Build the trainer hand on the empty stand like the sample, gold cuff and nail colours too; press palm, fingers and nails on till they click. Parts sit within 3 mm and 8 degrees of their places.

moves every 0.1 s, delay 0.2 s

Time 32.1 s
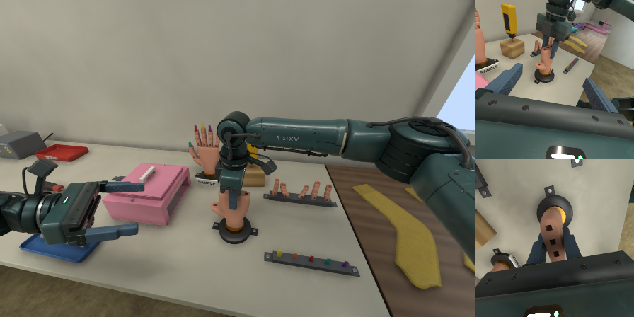C531 R496587339498600502485502401028e567531311 L447567317592522532533500406110e364542234

R501497500
R500496500
hold
hold
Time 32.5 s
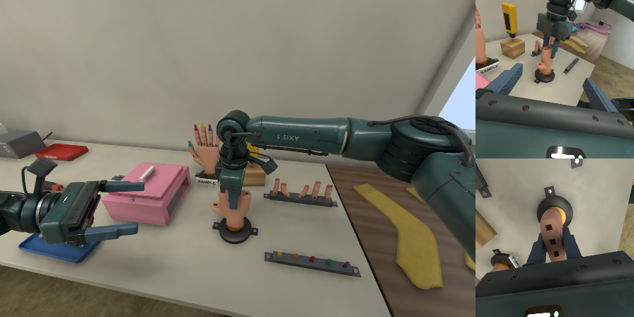C532 R497587338499600501485501401028e567530310 L447567317592522532533500406110e364541233

hold
R500496500499500500522
hold
hold
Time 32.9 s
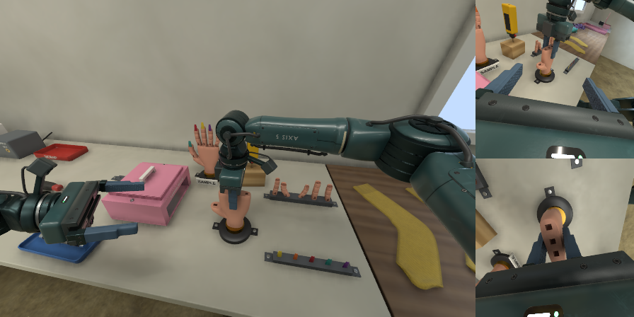C532 R496586338499600501485501401034e567530310 L447567317592522532533500406110e364541233

R500502500500500500500
hold
hold
hold
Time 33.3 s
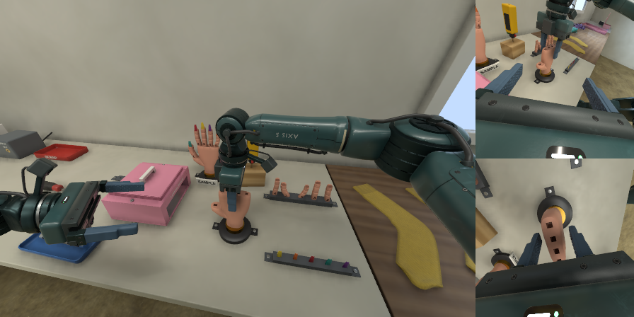C532 R496586338499600501485501401050e567530310 L447567317592522532533500406110e364541233

R501487500
R501473500500499500497
R504469499502494500500
R508476497504487499497
R511486497505483499500
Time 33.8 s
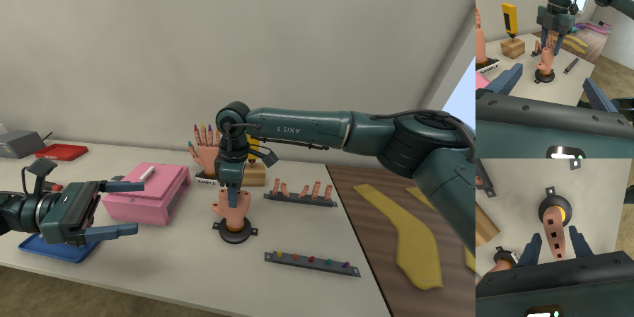C532 R497579338499600501486501401047e567526310 L447567317592522532533500406110e364542233

R511494497506482499500
R511500497506482499500
R511501497505481499496
R511502497505481499500
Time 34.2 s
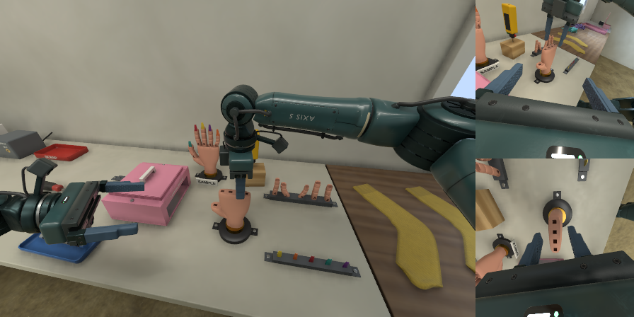C532 R501574337500600509510509401047e573523308 L447567317592522532533500406110e364541233

R511502497506481499500
R511502497506482499500
R511501498506482499496
R511502498505482499500
